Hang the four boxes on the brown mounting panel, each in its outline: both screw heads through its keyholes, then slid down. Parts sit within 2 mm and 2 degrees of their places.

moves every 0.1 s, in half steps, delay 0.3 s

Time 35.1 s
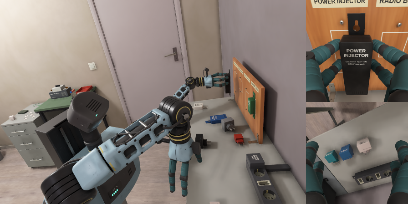C525 R502615357500600500552500586112t519434631i519566631m481566631r481434631e436577323 L594621535599500485485500401039t518527630i519471631m481472631r481527631e479651505

hold
L498496498
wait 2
L510494508500498500500
L522494518500496500500
L536492525502496502500e535454499
L538494527502496502500e536446498
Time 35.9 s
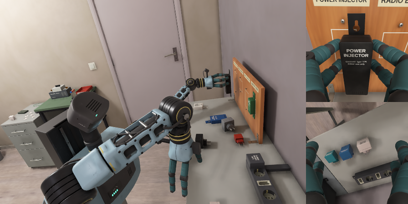C525 R502615357500600500552500586112t519434631i519566631m481566631r481434631e436577323 L594621535599500485485500401039t518527630i519471631m481472631r481527631e479651505

L533494520502496502500
L523494512
L517494503t500472489i500546475m500546474
L514496499
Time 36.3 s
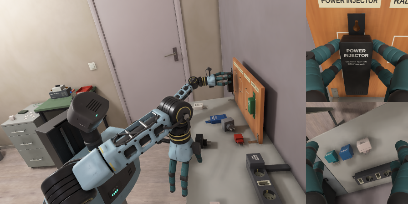C525 R502615357500600500552500586112t519434631i519566631m481566631r481434631e436577323 L600621539599501487487501401039t518527630i519471631m481472631r481527631e486642505

L512498498
L510498498
hold
L502500498
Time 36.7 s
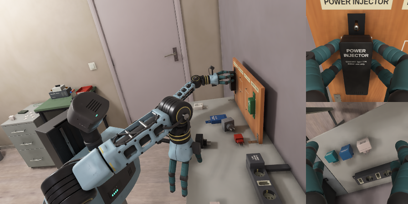C525 R502615357500600500552500586112t519434631i519566631m481566631r481434631e436577323 L604620540599501488488501401039t518527630i519471631m481472631r481527631e488639504

L500504498
L500508498
L500512498
L500514498
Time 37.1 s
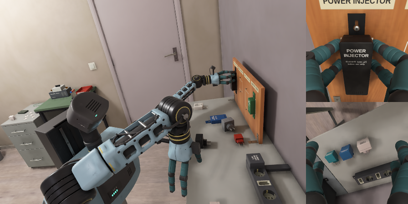C525 R502615357500600500552500586112t519434631i519566631m481566631r481434631e436577323 L605620540599501488488501401039t518527630i519471631m481472631r481527631e489638504

L499512496
hold
L500504498
L500502498
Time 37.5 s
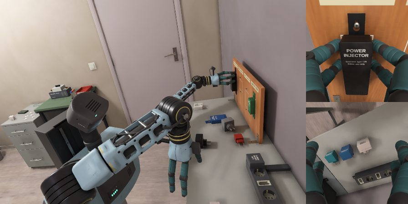C525 R502615357500600500552500586112t519434631i519566631m481566631r481434631e436577323 L605622540599500488488501401039t518527630i519471631m481472631r481527631e489639504

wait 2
Lt500485496i500526491m500526491r500476492
L500500498t500499500i500499500m500499500r500499500
L502498498t500502500i500498500m500498500r500502500
Lt500504500i500496500m500496500r500504500
L500496498t500511500i500491500m500491500r500511500
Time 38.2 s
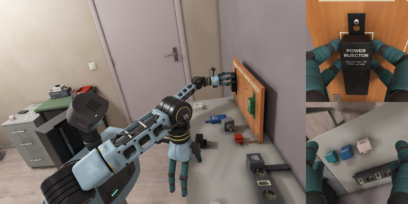C525 R502615357500600500552500586112t519434631i519566631m481566631r481434631e436577323 L605623540599500488488501401041t518527630i519470631m481471631r481528631e489639504

L494496499t500513501i500487500m500488500r500514500
L465496501t500509501i500492500m500491500r500510500
L438498505496500499500i500497500m500496500r500504500
L418498509480500500500
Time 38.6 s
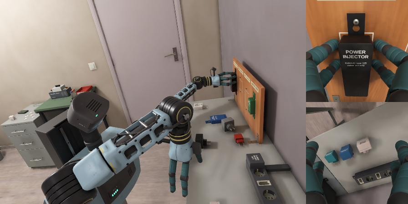C525 R502615357500600500552500586112t519434631i519566631m481566631r481434631e436577323 L606623540599501488488501401060t518538630i519462631m481462631r481537631e489639504

L413498512460500504500
L418500509444500506500
L424500508434500508500
L430502507432500508500
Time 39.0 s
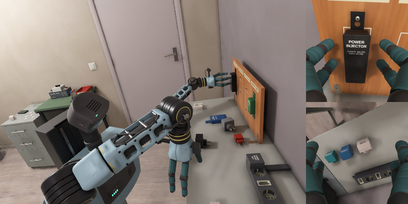C525 R502615357500600500552500586112t519434631i519566631m481566631r481434631e436577323 L596623541599500488488494401067t518541631i519458631m481458631r481541631e482645506

L434504508430500509500
L438506507431498512500
L442506506434494516500
L444504506437486521500
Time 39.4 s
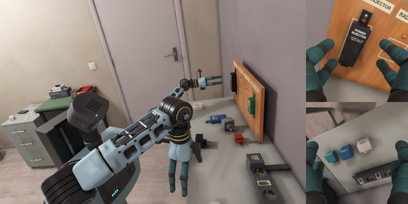C525 R502615357500600500552500586112t519434631i519566631m481566631r481434631e436577323 L582624543599502489491452413067t518541631i519458631m481458631r481541631e468650509

L446504505440478525500e435474512
L447504503443472528500e433460512
L451506502443468530500e437452509
L453508502445464532500e442442508
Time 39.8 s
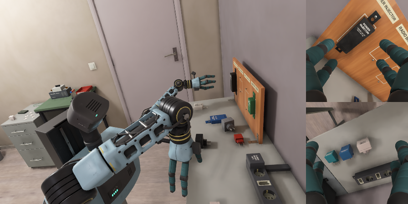C525 R502615357500600500552500586112t519434631i519566631m481566631r481434631e436577323 L572625545599510494504422437067t518541631i519458631m481458631r481541631e457649510

L454508504447460532500e452436506
L454510504451458531500e458434503
L456510503453454530500e472436502
L458512503453452530500e482438502
